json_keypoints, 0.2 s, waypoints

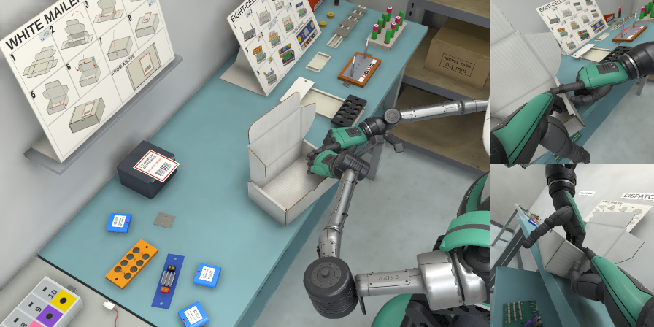R 505 -116 854, 35 49 -80, 50 63 60, 0, tips 34 81 85, 27 144 96, 5 40 64, -10 38 59, -22 38 54. L 458 -62 886, -10 -25 -96, -94 35 1, 89, tips 15 6 125, 12 -99 125, 2 -98 126, -12 -99 121, -28 -99 105. Base. Camera 143 902 2062, 35 -56 -75, -85 -52 -1
{"right": {"points": [462.8, -174.2, 950.1, 499.5, -121.9, 848.0, 509.5, -109.4, 859.9], "thumb": [34.3, 81.5, 84.7], "index": [27.4, 143.8, 96.2], "middle": [5.4, 39.7, 64.2], "ring": [-10.0, 37.8, 58.7], "little": [-22.1, 37.6, 54.4]}, "left": {"points": [470.6, -31.9, 1001.0, 406.9, -43.2, 886.2, 509.3, -81.1, 885.0], "thumb": [14.9, 5.5, 124.5], "index": [12.3, -99.2, 125.4], "middle": [2.1, -98.1, 125.6], "ring": [-12.3, -99.5, 121.4], "little": [-27.9, -99.4, 105.0]}, "base": [0.0, 0.0, 0.000]}

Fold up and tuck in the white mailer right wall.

{"right": {"points": [463.5, -162.6, 944.7, 499.0, -116.1, 839.5, 508.9, -102.8, 850.6], "thumb": [36.0, 84.5, 86.0], "index": [28.4, 139.3, 101.7], "middle": [5.4, 39.7, 64.1], "ring": [-10.1, 37.2, 59.3], "little": [-21.3, 37.7, 54.3]}, "left": {"points": [464.5, -43.1, 1001.6, 399.7, -52.2, 886.8, 500.5, -97.7, 886.8], "thumb": [14.6, 4.7, 124.6], "index": [39.3, -101.8, 123.8], "middle": [3.7, -98.8, 125.6], "ring": [-12.3, -99.1, 121.3], "little": [-27.5, -99.2, 104.6]}, "base": [0.0, -0.1, 0.000]}
